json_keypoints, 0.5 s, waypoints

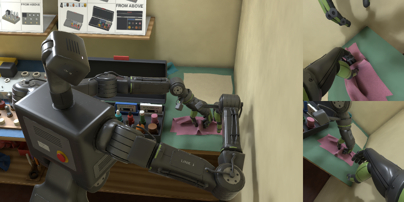R 483 -328 941, 1 0 -100, 85 53 1, 49, tips 14 15 125, 21 79 125, 4 79 126, -12 80 122, -28 82 110. L 548 -220 835, 0 -2 -100, -43 90 -2, 21, tips 16 -31 124, 21 -67 125, 4 -67 125, -13 -61 121, -28 -63 109. Base. Camera -541 -741 1953, 63 45 -63, 56 -83 -4
{"right": {"points": [482.6, -327.8, 1061.3, 454.0, -345.7, 941.1, 512.7, -309.4, 941.6], "thumb": [14.4, 14.9, 124.6], "index": [21.2, 78.9, 125.3], "middle": [3.9, 79.1, 125.6], "ring": [-12.2, 80.0, 121.9], "little": [-27.9, 82.1, 109.5]}, "left": {"points": [547.0, -218.6, 954.8, 538.6, -201.8, 834.5, 556.5, -239.1, 835.1], "thumb": [15.7, -30.8, 123.9], "index": [20.8, -67.4, 125.4], "middle": [4.5, -66.9, 125.1], "ring": [-12.6, -61.3, 121.5], "little": [-27.9, -63.3, 108.9]}, "base": [0.0, 0.0, 0.000]}

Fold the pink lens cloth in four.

{"right": {"points": [482.7, -327.6, 1061.4, 453.9, -345.6, 941.2, 513.0, -309.1, 941.6], "thumb": [14.6, 15.1, 124.6], "index": [21.1, 78.5, 125.3], "middle": [3.9, 78.5, 125.5], "ring": [-12.1, 79.3, 121.9], "little": [-27.9, 82.3, 109.5]}, "left": {"points": [547.1, -215.7, 948.4, 535.2, -191.4, 828.3, 559.1, -241.1, 828.5], "thumb": [15.0, -20.7, 124.6], "index": [20.8, -71.7, 125.2], "middle": [3.5, -72.1, 124.9], "ring": [-12.6, -71.5, 122.0], "little": [-27.4, -73.4, 109.1]}, "base": [0.2, 0.0, 0.000]}
